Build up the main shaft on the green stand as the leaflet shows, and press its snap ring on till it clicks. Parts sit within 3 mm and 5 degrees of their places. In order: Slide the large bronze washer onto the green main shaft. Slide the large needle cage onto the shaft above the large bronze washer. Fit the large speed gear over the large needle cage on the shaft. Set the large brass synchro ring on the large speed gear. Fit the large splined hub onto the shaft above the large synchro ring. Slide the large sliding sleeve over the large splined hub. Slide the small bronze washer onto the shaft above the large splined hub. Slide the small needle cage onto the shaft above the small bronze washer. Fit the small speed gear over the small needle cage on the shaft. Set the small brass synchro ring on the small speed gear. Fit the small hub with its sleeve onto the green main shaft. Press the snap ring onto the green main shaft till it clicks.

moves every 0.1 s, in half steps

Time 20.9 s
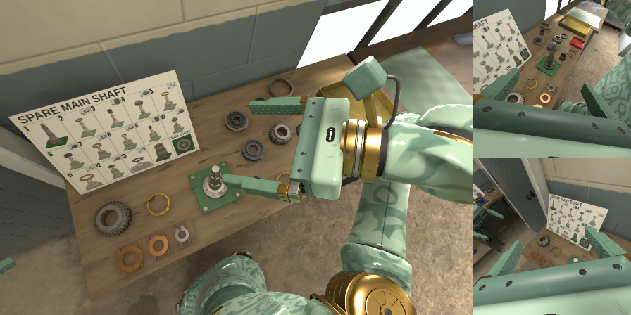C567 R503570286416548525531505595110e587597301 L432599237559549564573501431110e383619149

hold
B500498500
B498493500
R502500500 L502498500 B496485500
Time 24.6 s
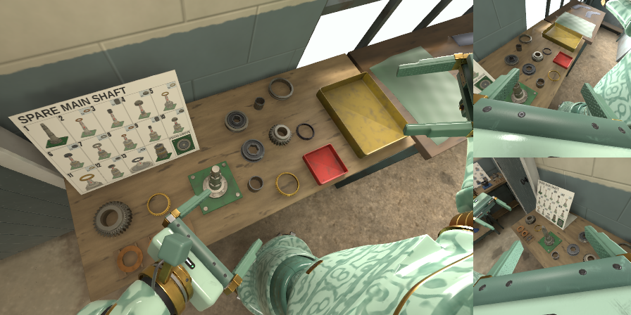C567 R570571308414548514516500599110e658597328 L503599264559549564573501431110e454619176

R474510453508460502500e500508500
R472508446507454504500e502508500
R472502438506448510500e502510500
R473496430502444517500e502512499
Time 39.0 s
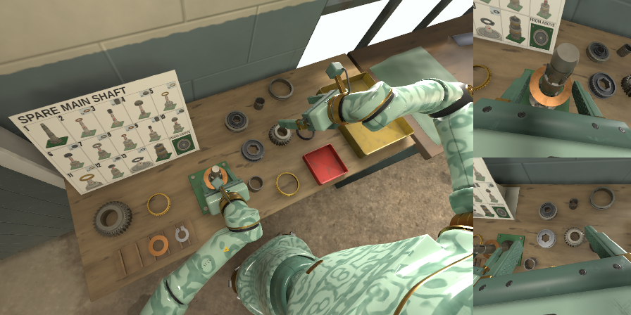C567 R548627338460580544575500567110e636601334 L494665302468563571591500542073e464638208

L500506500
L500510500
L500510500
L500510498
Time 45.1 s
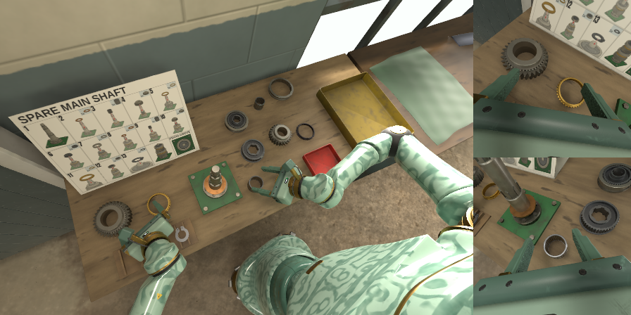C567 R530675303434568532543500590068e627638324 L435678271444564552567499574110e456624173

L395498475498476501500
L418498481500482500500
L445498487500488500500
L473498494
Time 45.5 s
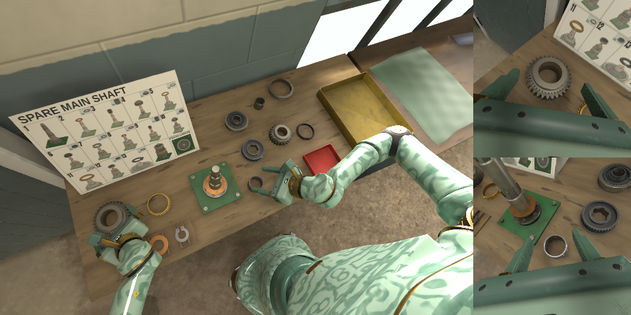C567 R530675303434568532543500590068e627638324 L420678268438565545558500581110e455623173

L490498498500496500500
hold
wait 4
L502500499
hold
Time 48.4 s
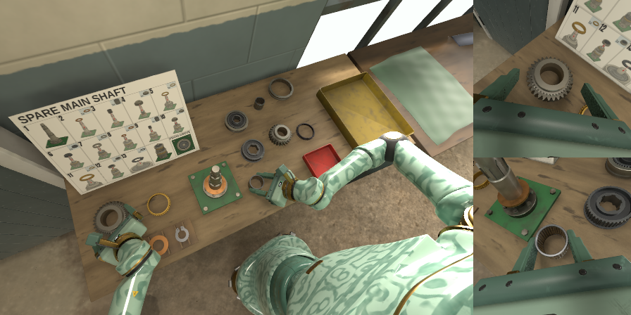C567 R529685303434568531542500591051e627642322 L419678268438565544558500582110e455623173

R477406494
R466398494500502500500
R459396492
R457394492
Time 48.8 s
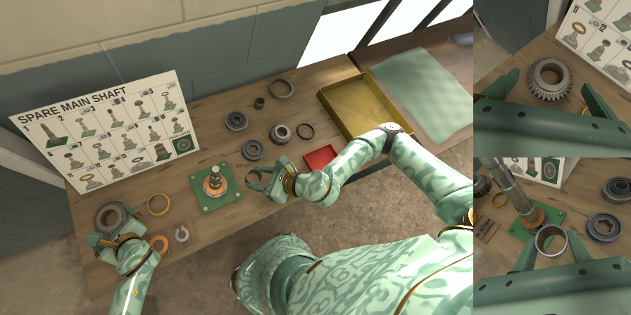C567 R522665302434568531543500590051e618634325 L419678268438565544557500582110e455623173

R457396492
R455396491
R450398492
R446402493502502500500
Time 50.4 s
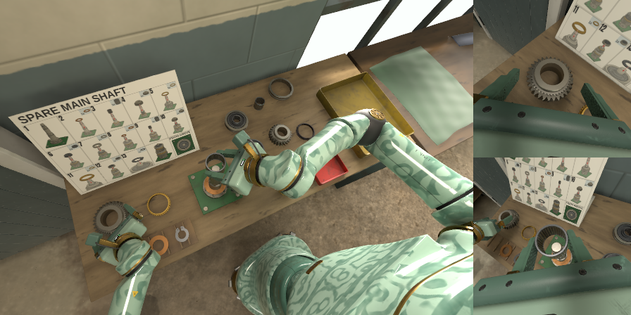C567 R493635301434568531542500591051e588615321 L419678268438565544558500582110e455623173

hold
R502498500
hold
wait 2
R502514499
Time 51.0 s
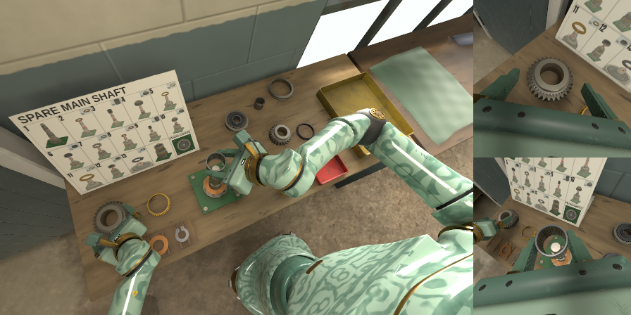C567 R493635301433568531543500591051e589615321 L419678268438565544558500582110e455623173

R502534499499500498500
R500556498
R500572500500500500500
R500578498e515554489
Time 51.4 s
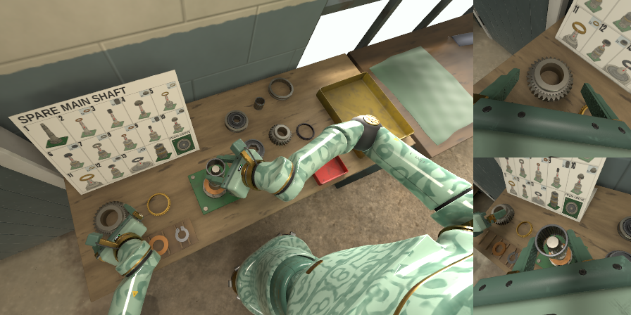C567 R493648301434569531543500590051e590621320 L419678268438565544558500582110e455623173

R502578499
R502564499
R502548500
R502524500
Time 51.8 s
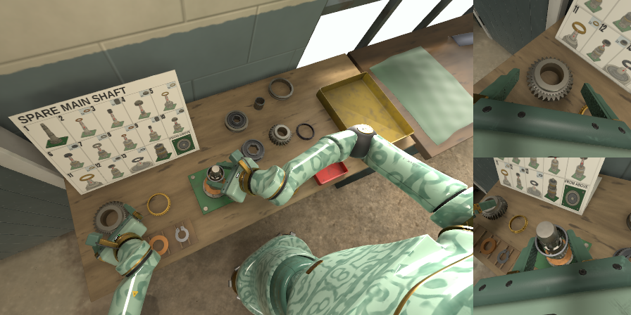C567 R493660301434568531543500590051e592630318 L419678268438565544558500582110e455623173

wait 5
R500498498
hold
R500498498
hold
hold
R500500500
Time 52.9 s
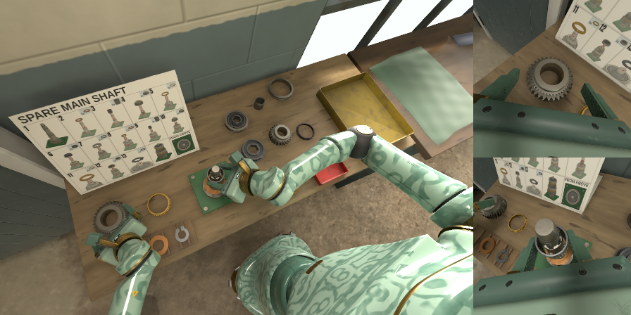C567 R493661301434568531543500590051e593630318 L419678268438565544558500582110e455623173

R500504500
R500508500
R500510500
R500510500
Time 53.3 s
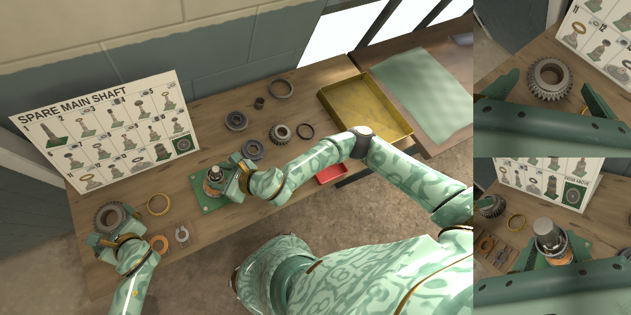C567 R493662301434568531543500590051e593631318 L419678268438565544558500582110e455623173

R502510500
R502510499
R502510499
R500510498
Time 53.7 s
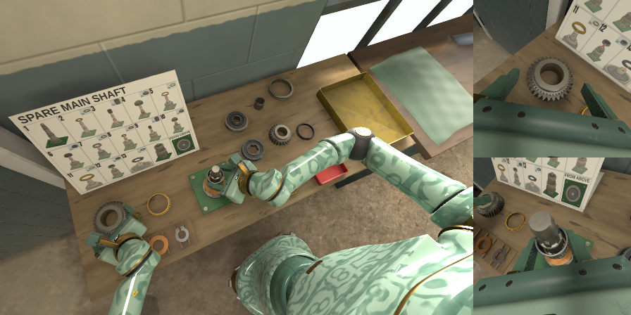C567 R493665301434568531543500590051e593632317 L419678268438565544558500582110e455623173

R500510500
R500508500
R502508500
R502510499
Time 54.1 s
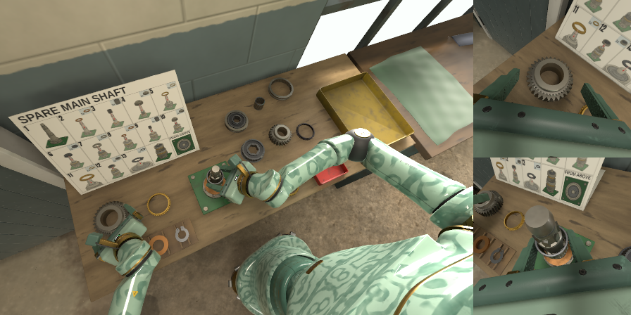C567 R493667301434568531543500590051e593633317 L419678268438565544558500582110e455623173

R502510499
R500508500
R500508500
R500510500
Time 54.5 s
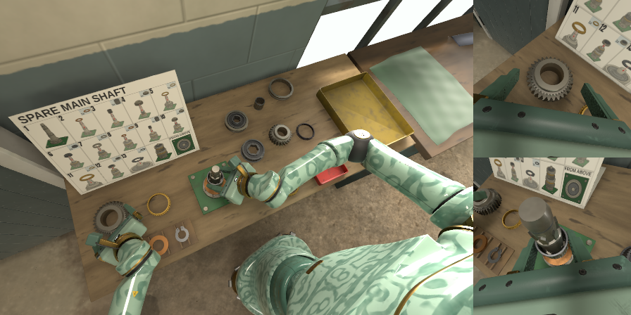C567 R493669301434568531543500590051e594634317 L419678268438565544558500582110e455623173

R500512500
R500510500
R500510500
R500510500
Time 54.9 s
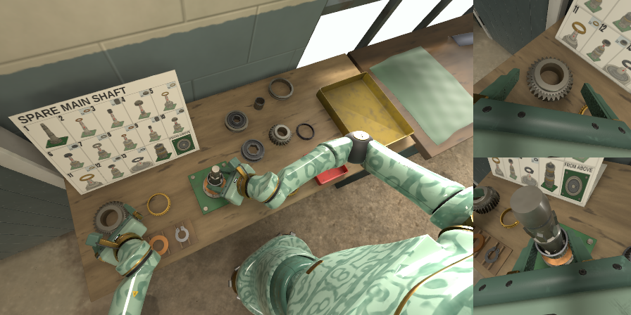C567 R493672301434569531543500590051e594635316 L419678268438565544558500582110e455623173

R500510500
R500508500
R500510500
R500510500
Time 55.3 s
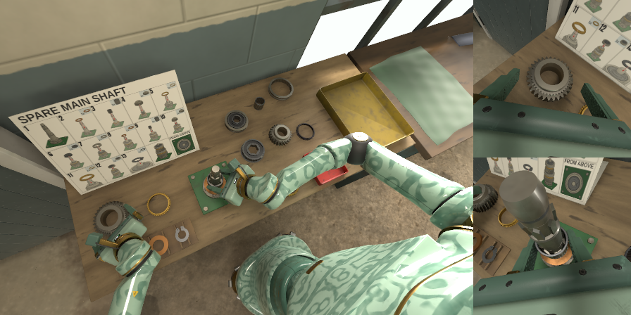C567 R493674301434569531543500590051e594636316 L419678268438565544558500582110e455623173

R500510500
R500510500
R500510500
R500510500
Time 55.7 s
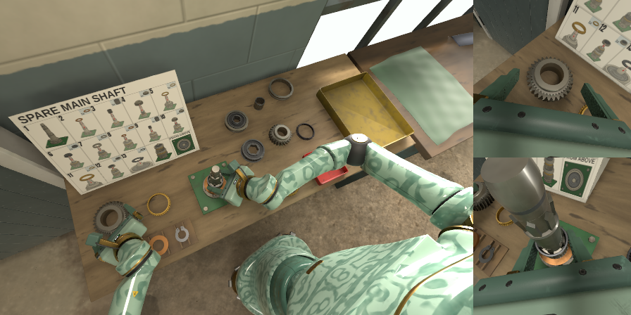C567 R493676301434569531543500590051e594637315 L419678268438565544558500582110e455623173

R500510500
R500510500
R500510500
R500508500
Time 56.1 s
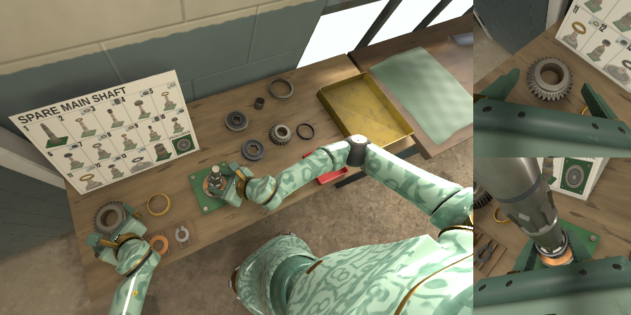C567 R493679301434568531543500590051e595638315 L419678268438565544558500582110e455623173

hold
hold
L500516500500504500500
L498532500500508500500e500502500
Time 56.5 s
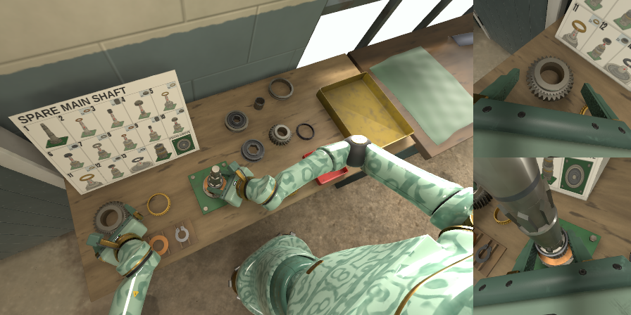C567 R493679301434568531543500590051e595638315 L420680267438565545559500581110e456623173

L498550500500512500500
L496554499500514502500
L493550503500512500500
L488534509500508500500
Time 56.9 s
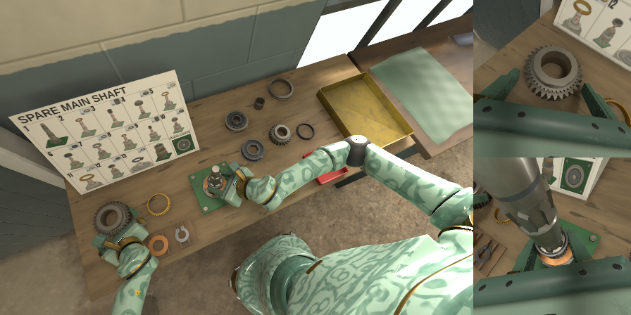C567 R493679301434568531543500590051e595638315 L418690268442564550566500576110e456625174

L484520515
L482510516
L482504516
L480502516
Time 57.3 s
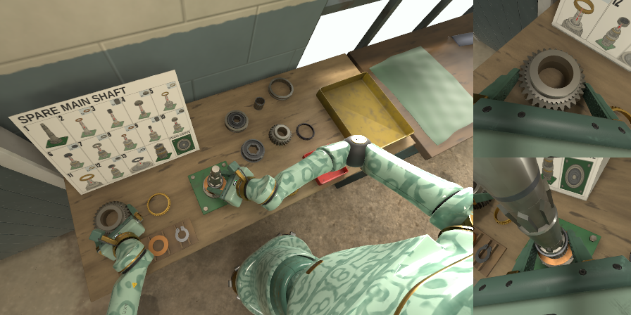C567 R493679301434568531543500590051e595638315 L414692271443565551566500575110e456627177

L480500516
L482500516
L488500509
hold
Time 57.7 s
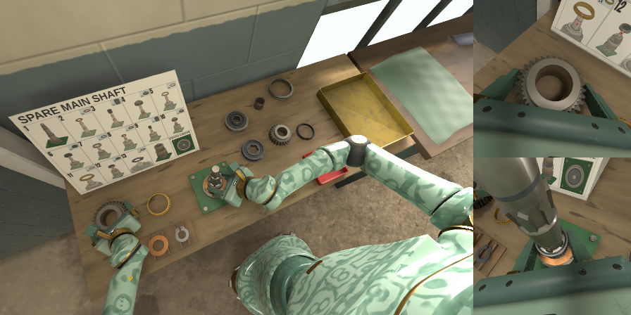C567 R493679301434568531543500590051e595638315 L411693274443565551566500575110e456628181

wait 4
L499500498
hold
hold
L499500498500500500460
L499500498500500500460
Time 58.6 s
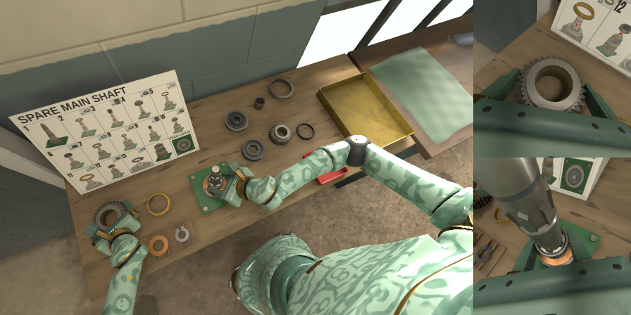C567 R493679301434568531543500590051e595638315 L411693274443564551567500575110e456628181

L499500498500500500460
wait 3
L499496498
L499490498
L499478498
L498462500
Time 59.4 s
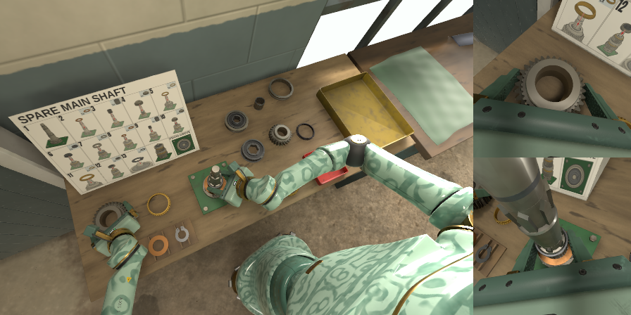C567 R493679301434568531543500590051e595638315 L411692273443565550566500575110e456627180

L499452504
L501456504
L502464499
L502474499
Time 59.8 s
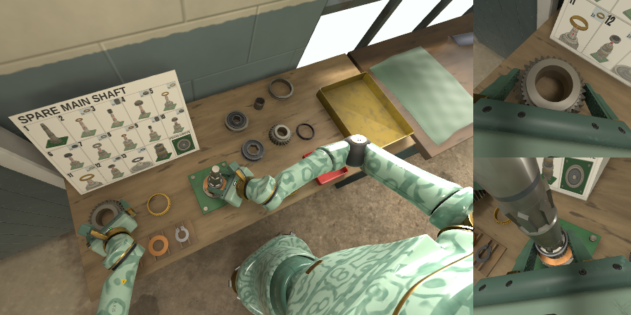C567 R493679301434568531543500590051e595638315 L411686274443565550566500575110e455625179

hold
L502490500
hold
R500504500500500500511 L506486499501500502500
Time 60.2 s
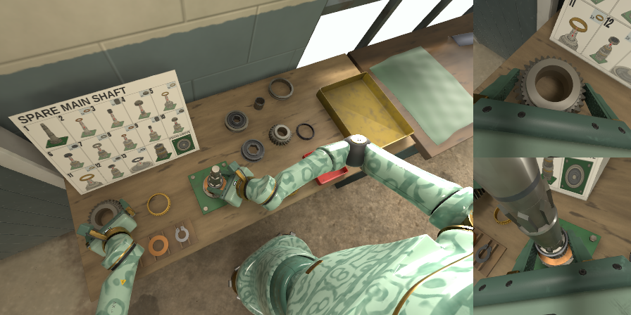C567 R493679301434568531543500590051e595638315 L411686274443565551566500575110e455624179

R500500500 L514480503
R507492497 L525472508501502502500
R519478490 L540458514501504502500
R539468484500500500540 L559444518502506500500
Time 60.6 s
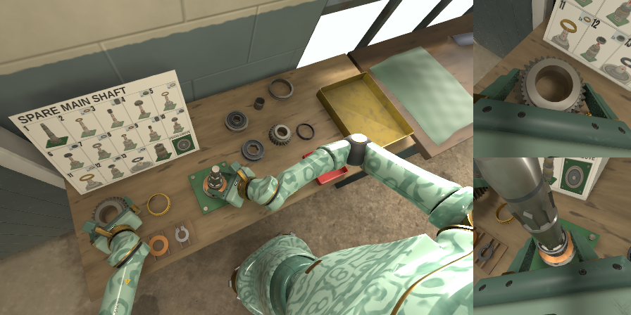C567 R495676300434568531543500591077e596638316 L417681276443564551568501574110e455624178

R558460483500498498540 L572430525502508500500
R573466486500494498512 L581424529502510500500
R584486493499490498500 L587422533501512502500
R594508502499488496500 L593422534501512502500
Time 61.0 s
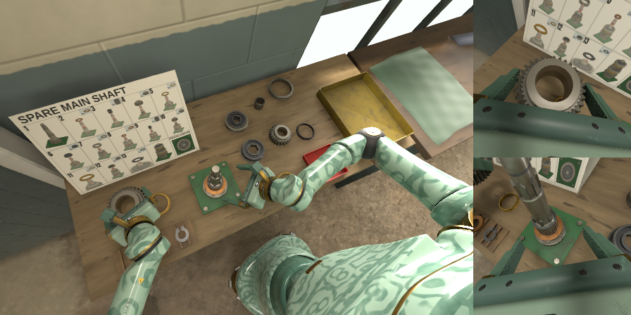C567 R510672298433569527538500593104e606637321 L433667282447564555573501569110e454621179

R605524508497484493500 L592420536502510500500
R610532512497482493500 L590420536502510500500e495488540
R614536513497482493500 L592422536502512500500e496488544
R614536513497482493500 L593424534501512502500e498490551
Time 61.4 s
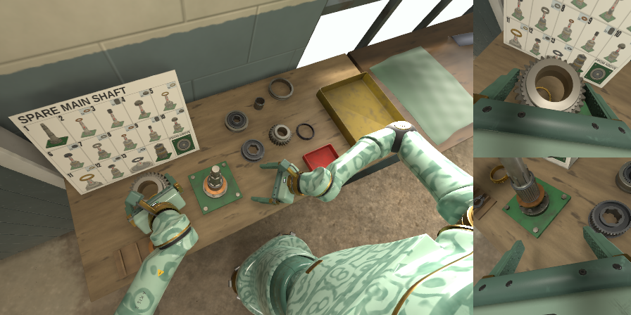C567 R532678301434573518526500596104e628635326 L451653289452565559577500563110e453619187

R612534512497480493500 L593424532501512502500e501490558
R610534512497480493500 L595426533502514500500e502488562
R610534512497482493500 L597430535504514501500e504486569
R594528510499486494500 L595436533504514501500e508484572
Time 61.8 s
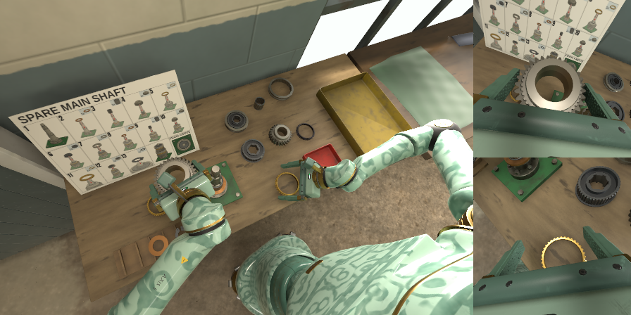C567 R555685303435576509513500599104e653627324 L470640296457564563583500556110e454617200

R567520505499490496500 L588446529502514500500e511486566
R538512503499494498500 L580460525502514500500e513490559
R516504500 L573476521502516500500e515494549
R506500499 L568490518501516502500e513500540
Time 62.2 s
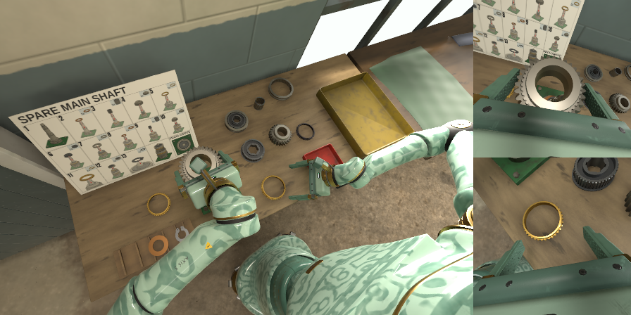C567 R561687304436577506510500600104e662623322 L486635301464564568588500547110e456615212

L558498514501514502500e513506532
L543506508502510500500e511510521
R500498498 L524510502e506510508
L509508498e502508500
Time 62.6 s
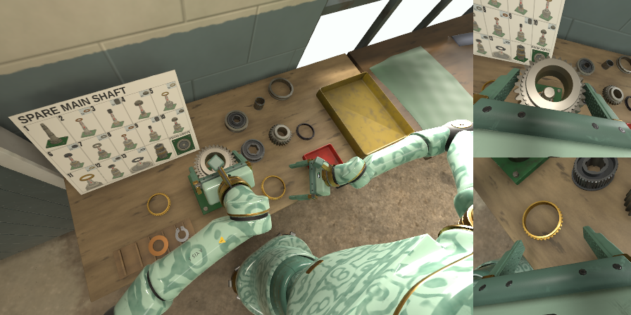C567 R562687304436577506510500600104e662623322 L493638304467564570591501542110e459617217

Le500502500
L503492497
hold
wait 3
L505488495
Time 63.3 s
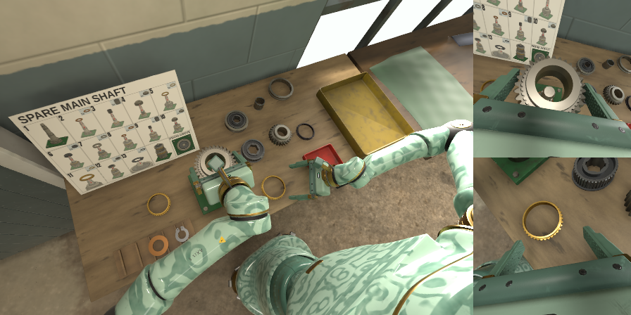C567 R562687304436577506510500600104e662623322 L493639304467564570591500542110e459618217

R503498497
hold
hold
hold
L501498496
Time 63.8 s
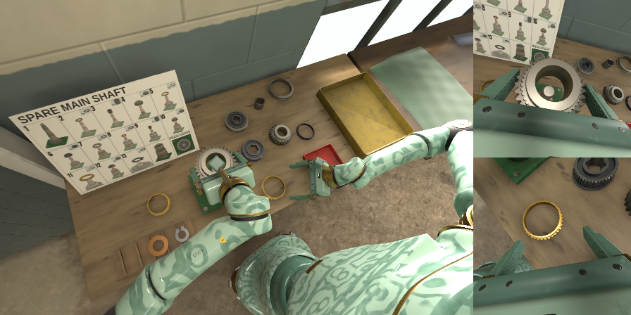C567 R562687304436577506510500600104e662623322 L493638304467564570591500542110e459618217

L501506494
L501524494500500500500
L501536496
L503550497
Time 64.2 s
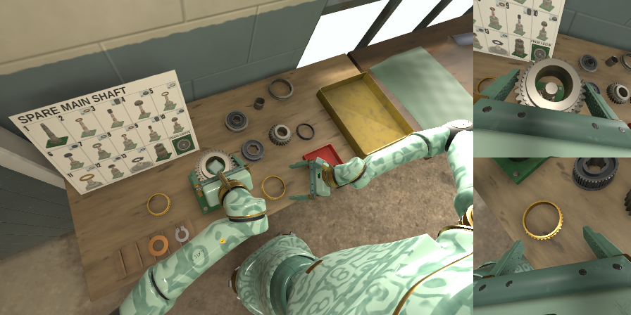C567 R562687304436577506510500600104e662623322 L493646304468564570591500542110e459622215

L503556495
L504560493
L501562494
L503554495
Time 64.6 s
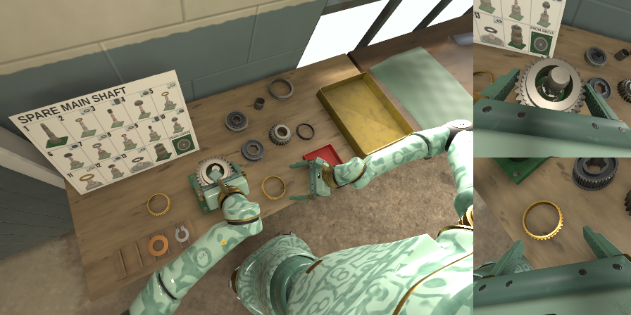C567 R562687304436577506510500600104e662623322 L493661304468564570591500542110e461629213

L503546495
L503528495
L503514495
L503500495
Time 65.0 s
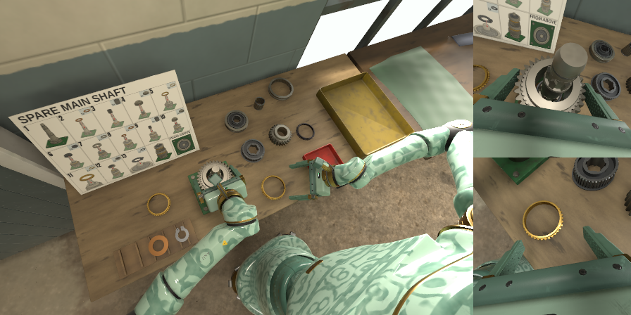C567 R562687304436577506510500600104e662623322 L493668304467564569591500542110e462633211

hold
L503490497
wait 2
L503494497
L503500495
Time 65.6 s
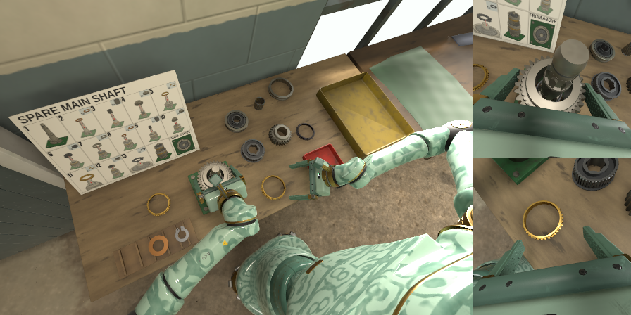C567 R562687304436577506510500600104e662623322 L493669304468564569591500542110e462633211

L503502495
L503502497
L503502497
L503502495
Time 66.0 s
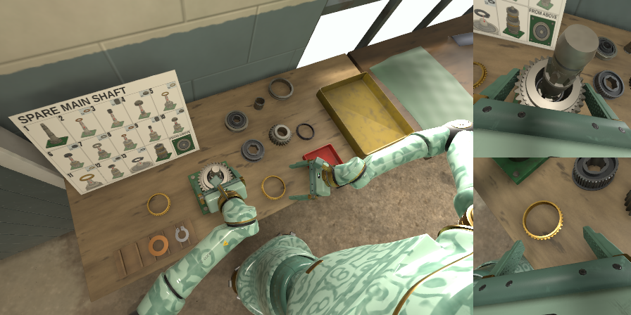C567 R562687304436577506510500600104e662623322 L493671304467564569591501542110e463634211

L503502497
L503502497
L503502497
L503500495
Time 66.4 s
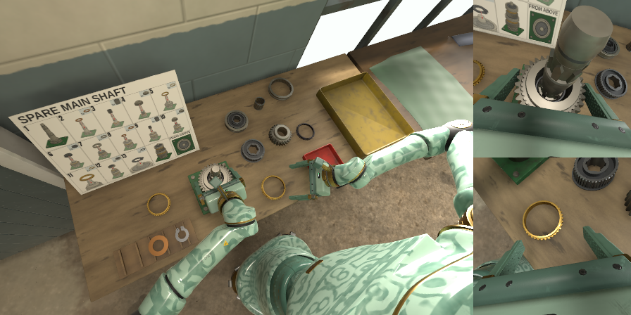C567 R562687304436577506510500600104e662623322 L493674304468564569591500542110e463635211

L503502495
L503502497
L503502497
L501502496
